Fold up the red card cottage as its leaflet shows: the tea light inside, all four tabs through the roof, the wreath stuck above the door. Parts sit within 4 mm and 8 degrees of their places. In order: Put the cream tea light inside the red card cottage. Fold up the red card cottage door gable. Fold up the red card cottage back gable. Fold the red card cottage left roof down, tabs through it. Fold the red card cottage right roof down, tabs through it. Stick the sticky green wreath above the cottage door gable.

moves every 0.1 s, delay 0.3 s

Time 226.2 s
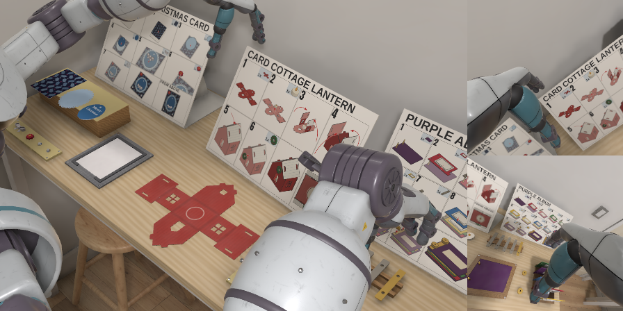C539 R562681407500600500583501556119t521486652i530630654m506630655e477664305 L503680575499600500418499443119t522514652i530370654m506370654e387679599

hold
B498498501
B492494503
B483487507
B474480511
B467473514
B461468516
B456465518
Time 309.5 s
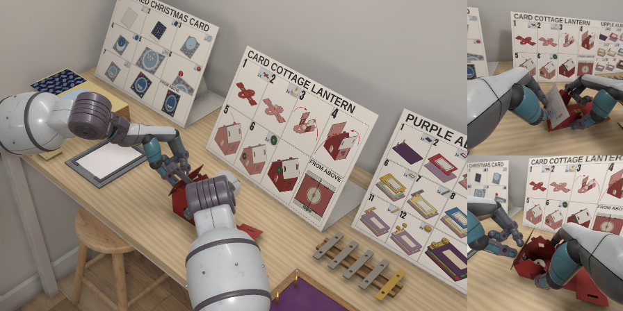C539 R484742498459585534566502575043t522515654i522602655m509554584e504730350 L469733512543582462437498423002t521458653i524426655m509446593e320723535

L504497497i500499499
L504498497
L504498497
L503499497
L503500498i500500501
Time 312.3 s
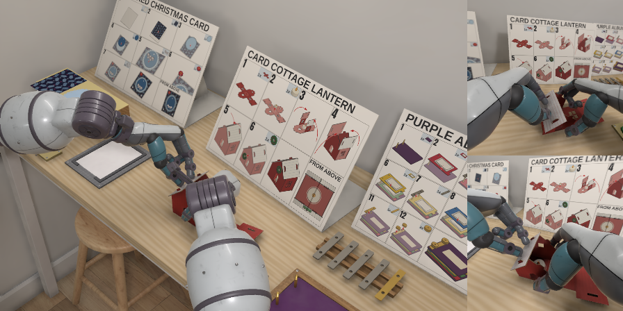C539 R484742498459585534566502575056t522506654i521610655m509554592e504730349 L472731509544582462437498423002t521458653i524425655m509446593e324723535

R505495496
R510491492t500502500i500497500
R514488488499500499500t500500499i500499500
R518486485498500498500t500503500i500496500
R520485483497501497500t500506500i500494500
R521488481496502495500t500510500i500490500
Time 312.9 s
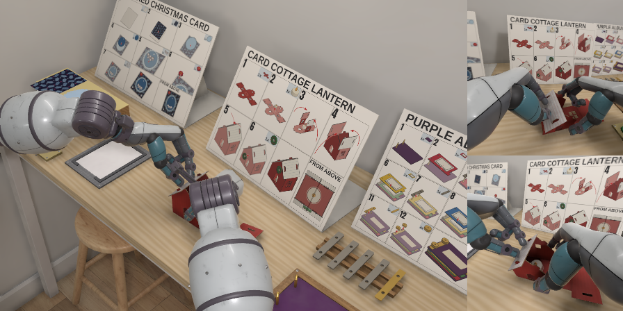C539 R487739495460585533566502575055t522507653i521609655m509554592e505728347 L472731509544582462437498423002t521458653i524425655m509446593e324723535

R521492481494502493500t500511500i500489500e506483488
R520497482493501493500t499511500i500489500e506482490
R520500483493501493500t500510500i501489500
R520503483493500492500t500509500i501489500
R520504483494500492500t500509500i501489500
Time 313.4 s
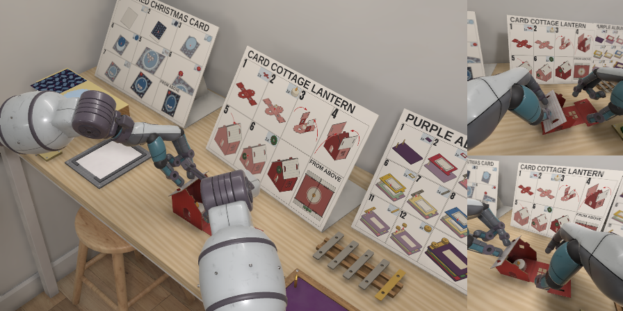C539 R498734486468591528568502573037t522518653i521596655m509554592e508721341 L472731509544582462437498423002t521458653i524425655m509446593e324723535

R520505482493500493500t500509500i501489500
R519504483494500493500t500510500i501489500
R518504485494500493500t500510500i501495500
R516506487494500493500i500497500
R512507490495500494500t500506498i501492498m500500499
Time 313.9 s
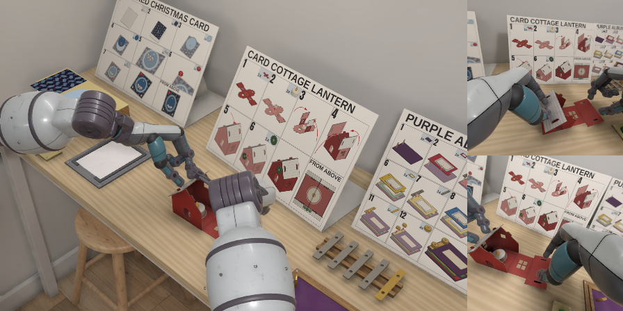C539 R508737476480596517569501573014t521532653i523579655m509554592e509716336 L472731509544582462437498423002t521458653i524425655m509446593e324723535

R509509492496500495500t500500499i500499500m500500501
R505509496497500497500t500502500i500499500
R502508498497500497500t501505499i501496499m499500500
R501506500t502516496i503484495m500500496
R500504500t500499501i500501501m500501500
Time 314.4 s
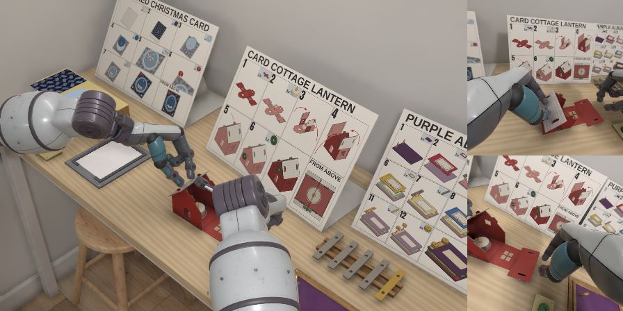C539 R514740471489599510569500573005t521539652i524574655m509554593e509715334 L472731509544582462437498423002t521458653i524425655m509446593e324723535

Rt499498501i499503501m500500501
R500501499t499499501i499503501m500500497
Rt499498501i499504501m500500501
Rt500498501
Rm500500503
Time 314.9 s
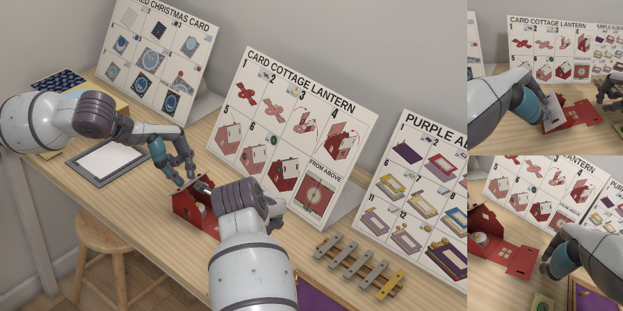C539 R515742471491599508569500573000t522544652i524570654m509554590e509716335 L472731509544582462437498423002t521458653i524425655m509446593e324723535

R500503500
R499507501e500499500
R498512501
R497515503501500502500
R496514503504500505500
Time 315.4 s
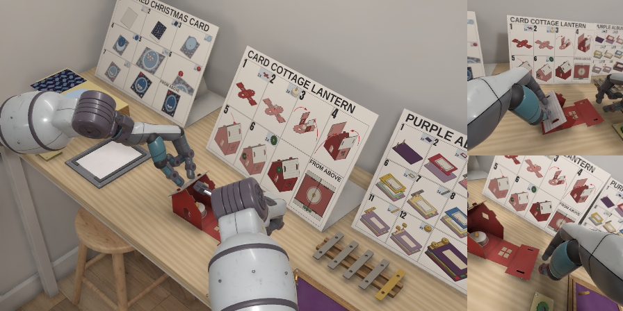C539 R514744471491599508569500573002t521542653i524574655m509554593e509716334 L472731509544582462437498423002t521458653i524425655m509446593e324723535

R496509504508500510500
R496504503512500513500
R496502503514500515500
R495502504515500516500
R493502507515500517500
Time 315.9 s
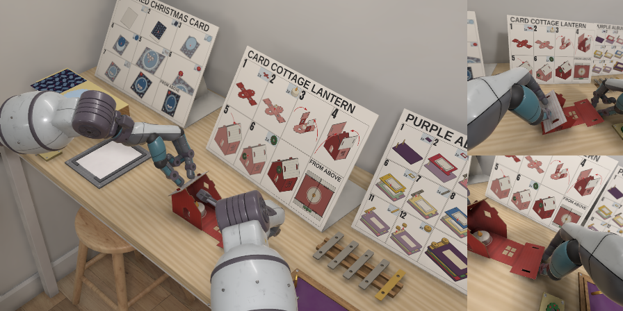C539 R512749473479596517568502573002t521542653i524574655m509554593e507720331 L472731509544582462437498422002t521458653i524425655m509446593e324723535

R492502508513500516500e493513487
R491502508512500514500e494512491
R490501509510501511500e495511495
R488501509507501508500
R488495510504500505500
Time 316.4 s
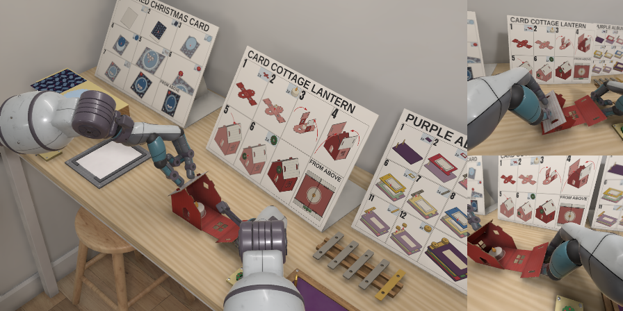C539 R508748477456581538568503573002t521542653i524574655m509554593e504727324 L472731509544582462437498423002t521458653i524425655m509446593e324723535

R489490509
R490484509
R490482509 Li500500499
R490481510500500499500
R489482510499500498500
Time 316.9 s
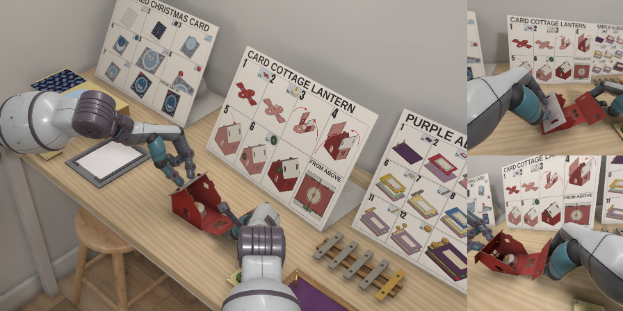C539 R501744482450575544568503573002t521542653i524574655m509554593e503730326 L472731509544582462437498423002t521458653i524425655m509446593e324723535

R487483511498500497500
R484485513497500497500 Li500500501
R484488514496500496500
R485491514496500496500
R487494512497500496500e504492519
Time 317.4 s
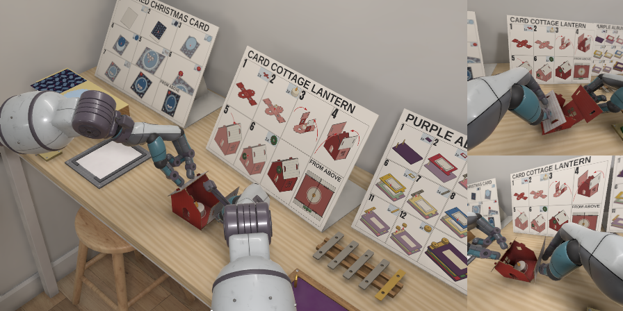C539 R496736487452577542568503573002t521542653i524574655m509554593e505728334 L472731509543582462437498423002t521458653i524425654m509446593e324723535

R490496508497500497500e503493513
R494497504
R498499502499500499500
R500501500
hold
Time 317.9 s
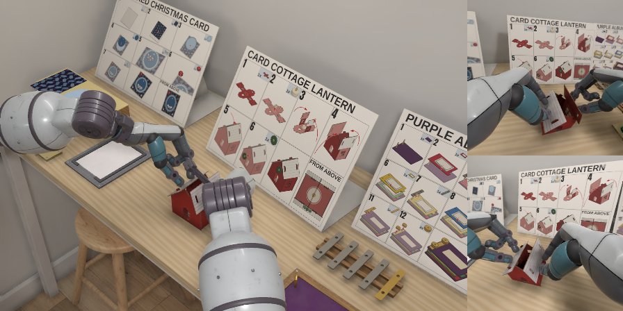C539 R490733492457582538568503573002t521542653i524574655m509554593e507725342 L472731509544582462437498423002t521458653i524426655m509446593e324723535

hold
R498499502
R497497503
R496496504
R496496504
R495496504 Li499499500
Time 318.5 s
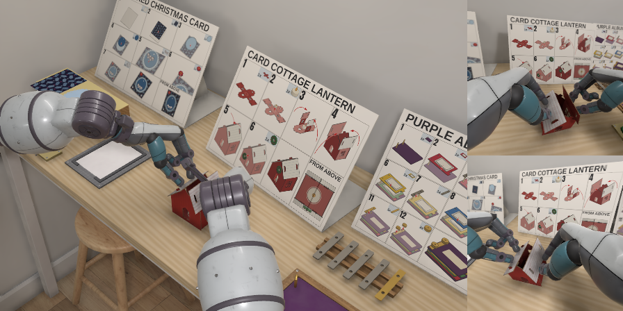C539 R490733493457582537568503573002t521542653i524574655m509554593e507725343 L472731509544582462437498423002t521458653i524426655m509446593e324723535

R496497503
R496498503
R497499503
R497499503
R497499503
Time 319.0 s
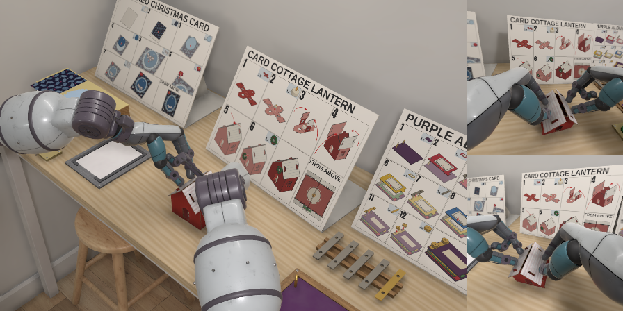C539 R488731494457582538568502573002t521542653i524574655m509554593e507724345 L472731509544582462437498423002t521458653i524426655m509446593e324723535

R497500503i500500499
R497501502
hold
hold
hold
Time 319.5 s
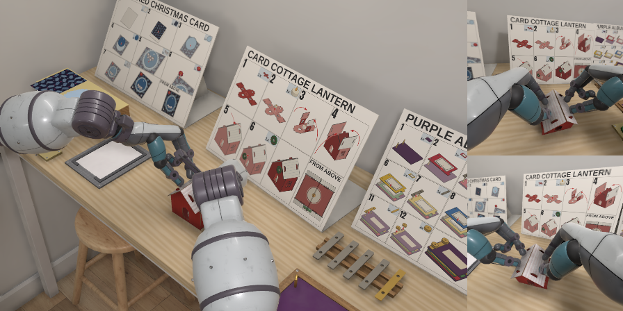C539 R487731495457582538569502573002t521542653i524574655m509554593e507724347 L472731509544582462437498423002t521458653i524425655m509446593e324723535

R500499500 L499499501
R502495498500499500500t501501500i500502501 L498496501i500500499
R506491494500497499500t500505499i500498500m500500499 L498493502
R510489489500493499500t500500499i500500501m500500501 L498490501501500501500i500501500
R515491482501488498500t500499500i500499500m500500501 L499489501503499503500i500500501
R518495476501482497500m500500501 L501489499504500504500
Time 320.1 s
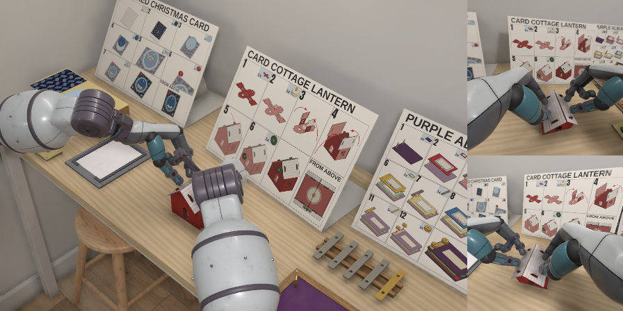C539 R487729494457582537567502574002t522543653i524575655m509554593e507723346 L471729510544582462437498423002t521458653i524426654m509446593e323722535

R522502469500477496500 L504492497504500505500
R523506466500473496500 L505493496504500505500
R525509465500471496500 L506494495505500506500
R524508465501470496500e500497491 L506494495505500506500
R523509465501470495500 L506494495505500506500
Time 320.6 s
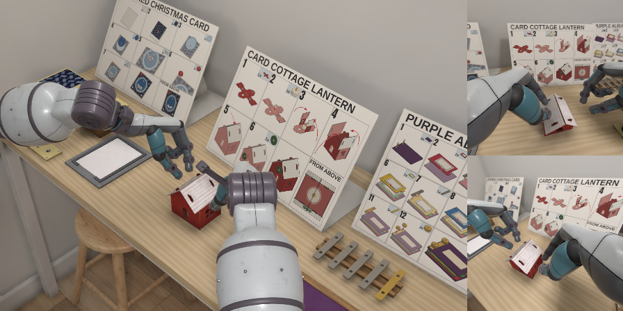C539 R496728481452585522540499592002t521542653i524574655m509554593e508720336 L472725509538586467437498422002t521458653i524426655m509446593e329718536

R523508465500470495500 L505493495505500506500
R522509465500470495500 L505494495505500506500
R522509466499471496500 L506494495505500506500
R519511469499474496500 L507497494506500508500e524484500
R516512474499478496500 L508497492508500509500
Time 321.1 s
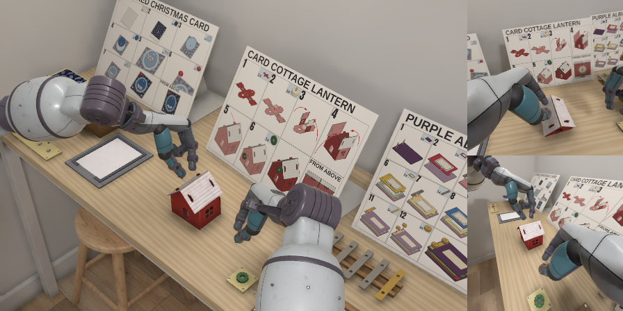C539 R507732463454589499490495599002t521542653i524574655m509554593e508720334 L474722507529592475437499422002t521458653i524426655m509446593e339713536

R511513481499484497500 L509501491508500509500
R507513488499489498500 L509503492508499509500
R503511495 L508504494507499508500
R501508499 L506503495505500506500
R501504500 L503502498
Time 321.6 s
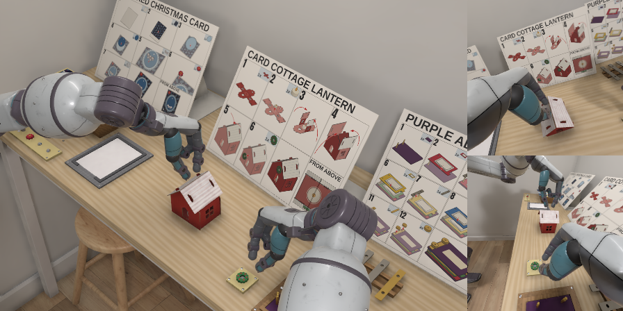C539 R514738450462591486458497591002t521542653i524574655m509554593e508720337 L478722504516598486438499422002t521458653i524426655m509446593e352706535

L500501499501500501500
hold
hold
hold
L500501500
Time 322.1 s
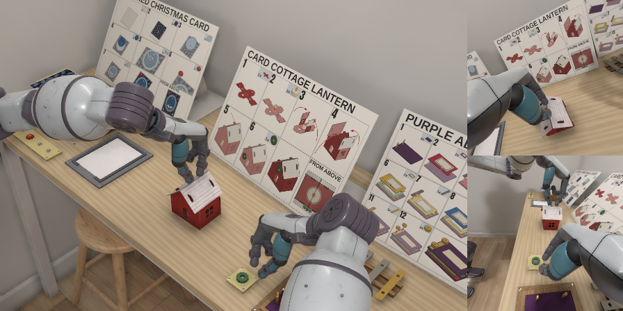C539 R515740450462591485456497590002t521542653i524574655m509554593e508721337 L479723503511599491438500422002t521458653i524426655m509446593e356704534

L500502500
L500503500
L500504500
L500504500
L500504500
hold
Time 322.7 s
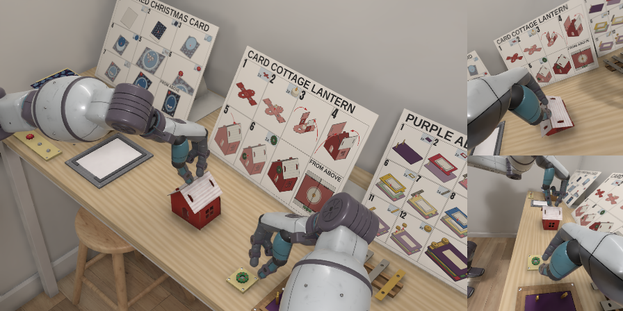C539 R515740450463591484456497590002t521542653i524574655m509554593e508721337 L479724503511599491438500422002t521458653i524426655m509446593e356705534

R500501500
hold
hold
Li500500499
hold
hold
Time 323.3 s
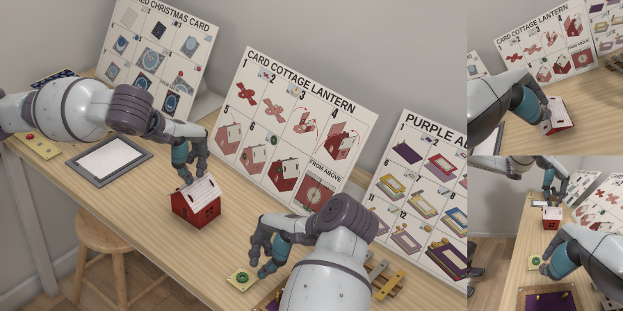C539 R515740450463591484456497590002t521542653i524574655m509554593e508721337 L479724503511599491438500422002t521458653i524426654m509446593e356705534

R497501501e501497498 Lt500501500i500499500
R493502501
R488504501500499500500 L500504500i500500501
R485506501
R484507502
R486508502 Lt500498500i500502499m500500499
R490508501 Lt500496499i500503499m500500496
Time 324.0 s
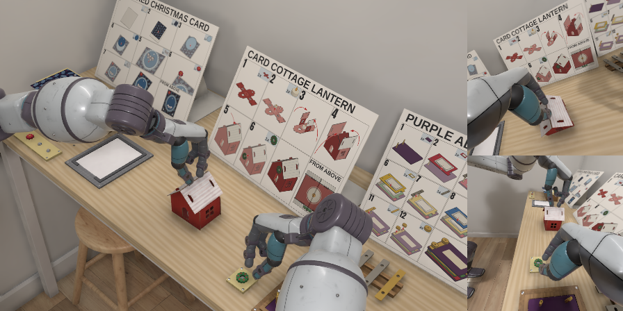C539 R510741450463591484456497590002t521542653i524574655m509554593e507721336 L479724503511599491438500422002t522458653i524426655m509446593e356705534

R495508500 Lt500497499i500502499
R499505500 Lt500501500i500498500m500500501
Li500497501
L501504501t500502501
hold
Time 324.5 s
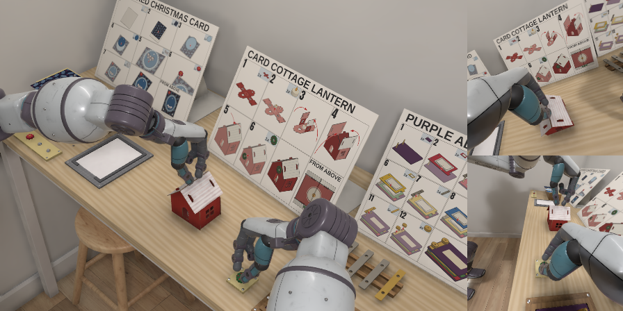C539 R506745450463591484456497590002t521542653i524574655m509554593e507724335 L479724503511599491438500422000t522457653i524427654m509446591e356705534

Lt499502501
hold
Li499498501
R500502501 Li499498500
R500503500 Lt499503501
R500504500 L500504500
R501503500
R501503501 Li500501500
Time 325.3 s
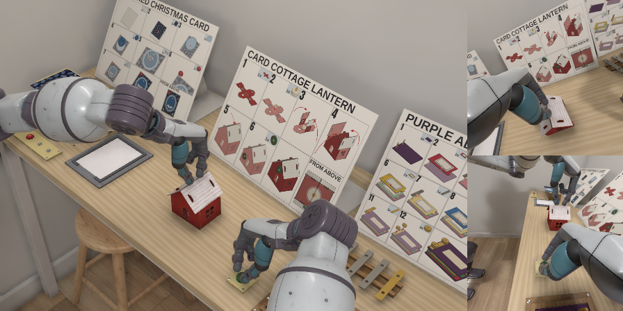C539 R506745450463591484456497590002t521542653i524574655m509554593e507724335 L479724503511599491438500422002t521458653i524426655m509446593e356705534

R500503501 Lt499503500
R500504500
R500500500
hold
Rt499499500
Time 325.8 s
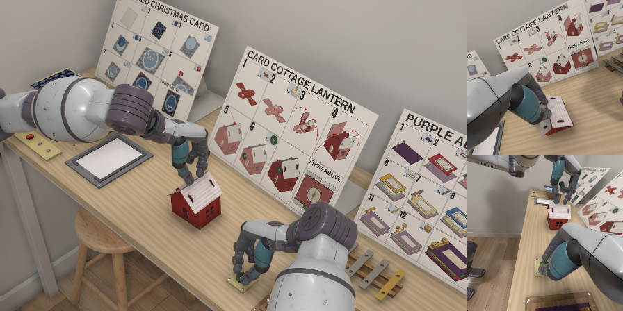C539 R506746450463591484456497590002t522542653i524574655m509554593e506724334 L479724503511599491438500422002t521458653i524425655m509446593e356705534

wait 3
Rt499501500i500499500
Rt500505500i501495500
Lt499502501
Rt500505500i501495500
Rt500506500i500495500
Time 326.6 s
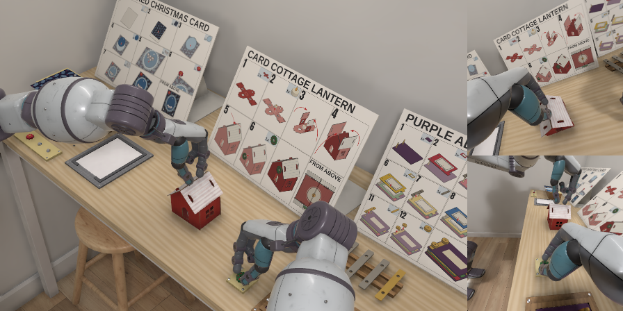C539 R506746450463591484456497590002t521542653i524574655m509554593e506724334 L479724503511599491438500422002t521459653i524426655m509446593e356705534

Ri500495500
Rt500506500i500500499
Rt500502499i501496499m500500499
Rt499502498m500500496
hold
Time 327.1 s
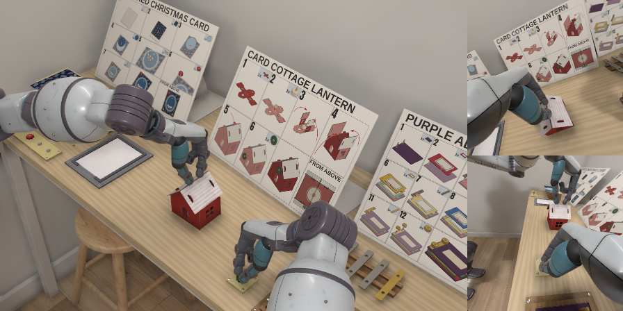C539 R506746450463591484456497590000t522548654i524568656m509554593e506724335 L479724503511599491438500422002t521458653i524426655m509446593e356705534

Rt499502499m500500496
Rm500500497
Lt499503500
hold
R501500500
R500498500
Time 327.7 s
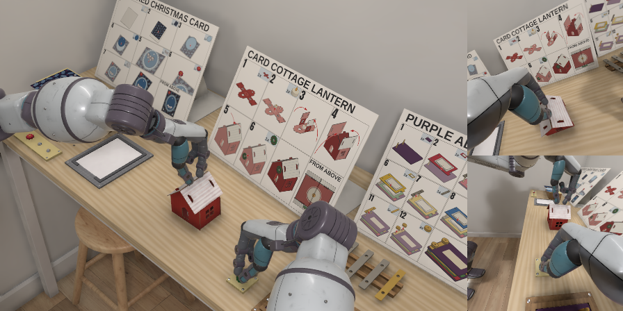C539 R506746450463591484456497590000t522548653i525568656m509554588e506724334 L479724503511599491438500422002t521458653i524426655m509446593e356705534

R499493501501500500500
R498489502502500499500
R494486504504500496500 Lt499502501i500499500
R488486507508500492500
R481488510513500488500
R476492513517500485500
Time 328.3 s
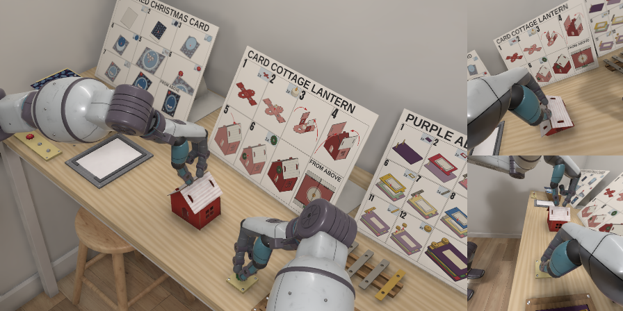C539 R505743451464592486456496590000t521547653i525568656m509554587e507723334 L479724503511599491438500422003t521459653i524426655m509446593e356705534

R471495516520500483500
R469497517521500482500e494507476
R469498517522500481500
R469498517523500481500
R468499517523500481500
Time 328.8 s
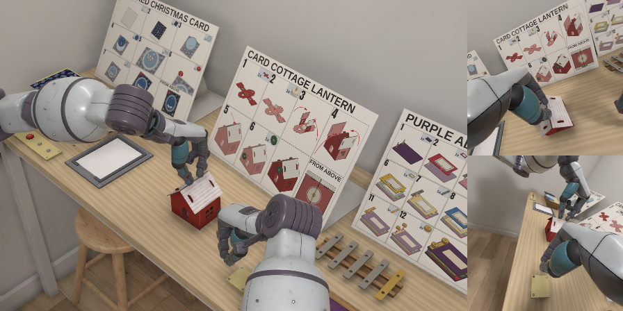C539 R494738459490599514453483587000t521547653i525567656m509554587e505725325 L479724503511599491438500422003t521458653i524425655m509446593e356705534

R468500518522500481500
R468500518522500481500
R468501518523500481500
R468501518523500481500
R469502519522499481500
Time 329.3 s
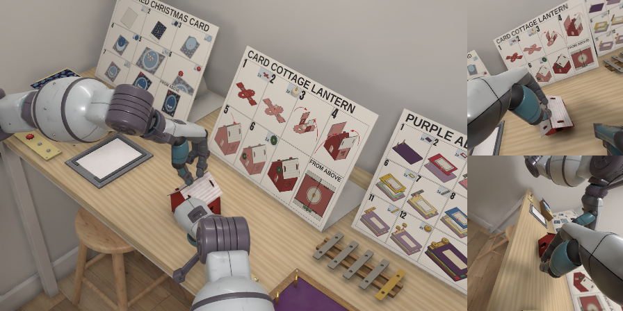C539 R481737468519587545446471579000t521547653i525567656m509554587e501733318 L479724503511599491438500422003t521458653i524425655m509446593e356705534

R472502519521499482500
R477503520519500484500 Lt499502500
R485504518514501487500
R493505517509501491500
R499505513505500495500
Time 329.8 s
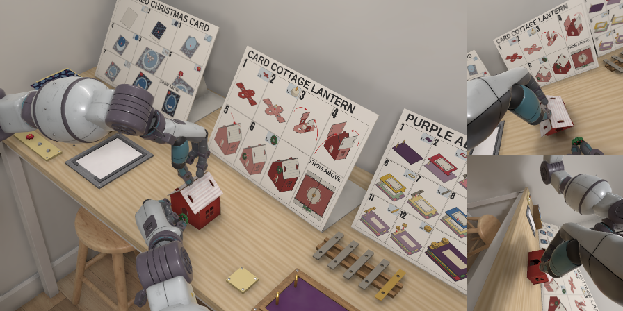C539 R468736479542556572435463566000t521547653i525567656m509554587e490752320 L479724503511599491438500422003t521458653i524425655m509446593e356705534

R502504510503500498500
R502502506
hold
hold
hold
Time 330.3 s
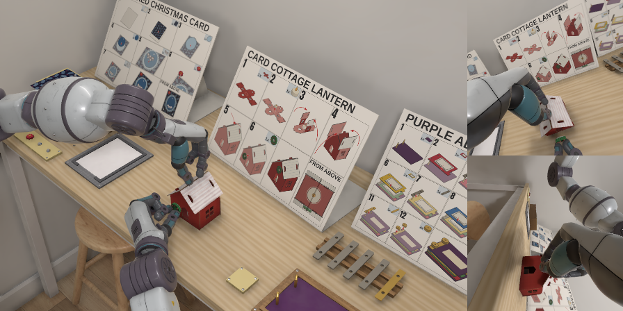C539 R465737486548541578431463562000t521547653i525567656m509554587e485759325 L479724503511599491438500422003t521459653i524425655m509446593e356705534

R502501502500500501500 Li500500501
R503501504499500502500
R504501507499501503500
R505501509499501502500
R505501508499501502500 Lt500501501
R504500505 Li500499500
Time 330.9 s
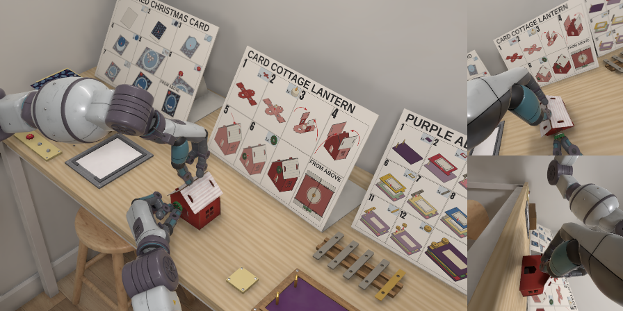C539 R466737487547543577432462563000t521547653i525567656m509554587e486759326 L479724503511599491438500422003t521459653i524426655m509446593e356705534

R502500502 Lt500500501
hold
Lt500501500
hold
hold
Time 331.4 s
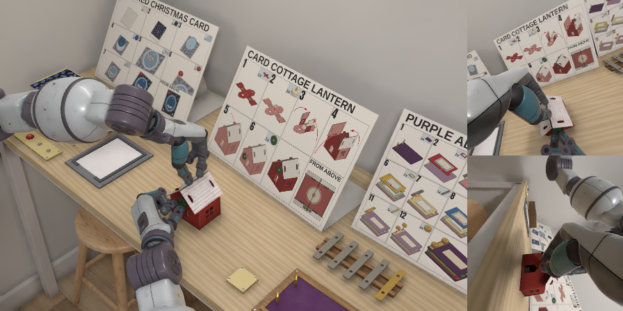C539 R468737490547544576434461564000t521547653i525567656m509554587e486759329 L479724503511599491438500422002t521458654i524425655m509446593e356705534

R501501501
R502501502 Li500500499
R502500503
R502500503
R502500502
R503501502
R503501502 Li500500501
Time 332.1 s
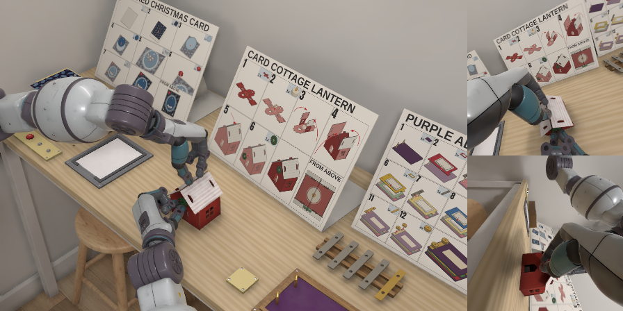C539 R468737491547544576434461564000t521547653i525567656m509554587e486759329 L479724503511599491438500422002t521458653i524426654m509446593e356705534

R503501503
R500500500 Lt500501500
hold
hold
hold
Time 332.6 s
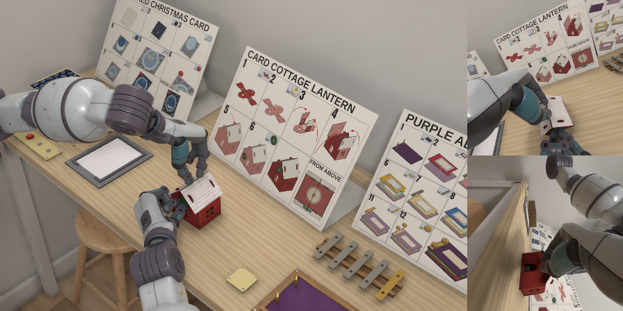C539 R469737491547544576434461564000t521547653i525567656m509554587e487759330 L479724503511599491438500422002t521458653i524426655m509446593e356705534

hold
Lt499500500i499500499
hold
R500501501
hold
R501501502
R502501502 Li500500501
hold
L500504500
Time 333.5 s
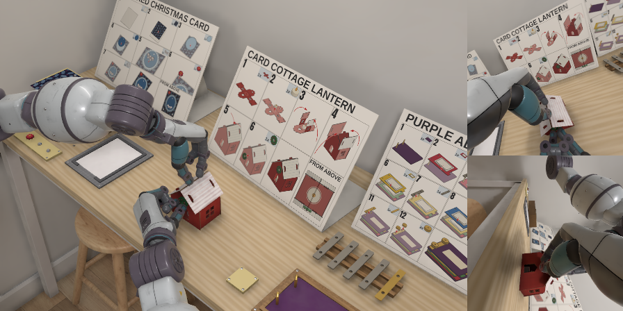C539 R469737491547544576434461564000t521547653i525567656m509554587e486759330 L479724503511599491438500422002t521458653i524426654m509446593e356705534

Lt500502500
hold
hold
Li500499499
R502501502
hold
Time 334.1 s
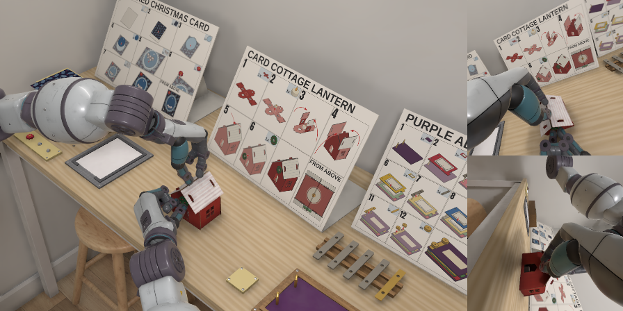C539 R469737491547544576434461564000t521547653i525567656m509554587e486759330 L479724503511599491438500422002t521459653i524426655m509446593e356705534

hold
L501504500t499502501
Li500500501
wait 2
R500500502500498500500t500500499i499500499m500500501
R500499502t500497500i499504500m500500504 Lt500503501
R499499502500497500500t500496500i499506500m500500505
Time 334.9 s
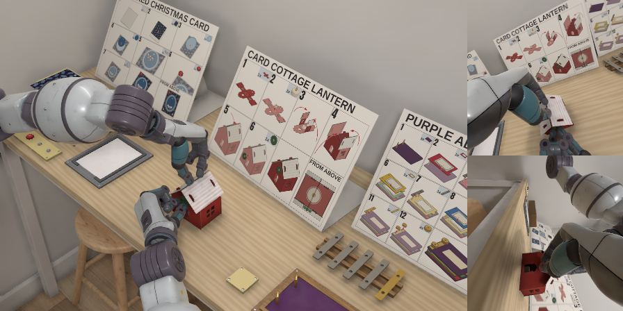C539 R469737492547544576434461564000t521547653i525567656m509554587e487759330 L479724503511599491438500422001t521458653i524426655m509446593e356705534

Ri499506500
R500500502t500498500m500500502 Lt499503501
Ri500501500
Rt500499500 Li499499500
L500505500t499504501
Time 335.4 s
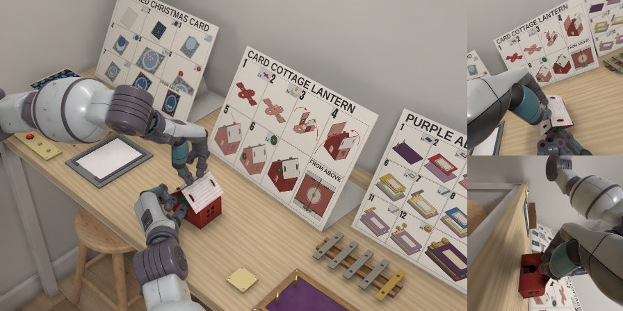C539 R469737492545544578432461562000t521543653i524573655m509554592e489756330 L479724503511599491438500422001t521458653i524426655m509446593e356705534

hold
hold
L500506500
hold
L500507500t500505501
Rt499500500
Li500499500
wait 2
Lt499506501
R501501502 Li499499500
hold
R502501502
Rt499501501
hold
Rt499501500
Lt499507502
hold
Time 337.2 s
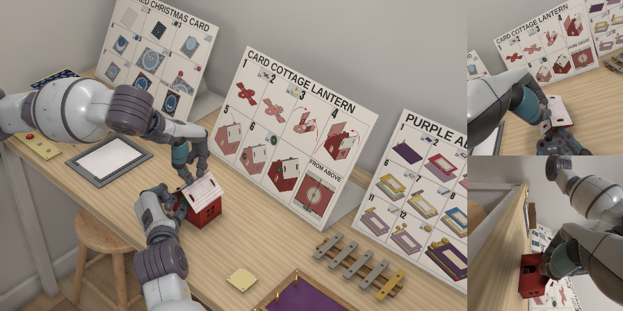C539 R469737492545544578432461562000t522543654i524573655m509554593e489756330 L479724503511599491438500422002t521457653i524425655m509446593e356705534

hold
R501501502
R500501501 Li500501500
R499501500
R497500497 L500504500t499508501
R495500494 L500501500
R492498489t500497500i500503500 L498496501t499510501i499496500
R491496483 L496488503
